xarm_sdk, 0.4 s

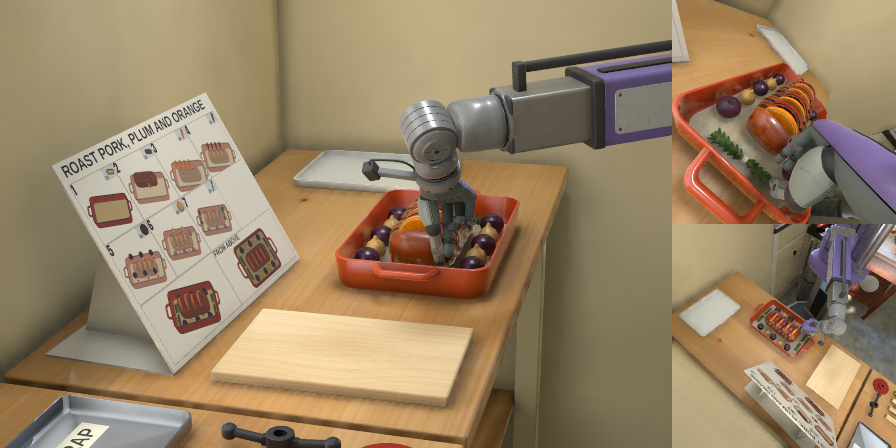R 485 311 60, -11 2 -99, 33 -94 -6, 17, tips 15 31 122, 23 63 123, 6 64 123, -8 30 74, -18 31 65. Base. Camera -222 1684 648, 51 -79 -33, -84 -54 -2
arm.set_servo_cartesian([485.2, 311.0, 59.9, -176.8, 5.3, 19.6])
arm.set_gripper_position(158)
arm.move_thumb(14.8, 31.2, 121.9)
arm.move_index(23.2, 63.2, 122.8)
arm.move_middle(6.1, 63.9, 123.1)
arm.move_ring(-8.3, 29.7, 74.0)
arm.move_little(-17.5, 30.8, 64.8)
base.move(0.0, 0.0, 0.0)

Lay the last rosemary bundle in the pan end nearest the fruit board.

arm.set_servo_cartesian([489.0, 299.5, 101.8, -176.0, 4.6, 19.2])
arm.move_thumb(15.0, 31.4, 121.9)
arm.move_index(23.2, 63.3, 122.8)
arm.move_middle(6.1, 63.4, 123.0)
arm.move_ring(-8.3, 31.4, 78.2)
arm.move_little(-17.7, 31.0, 69.0)
base.move(-0.2, 0.0, 0.0)
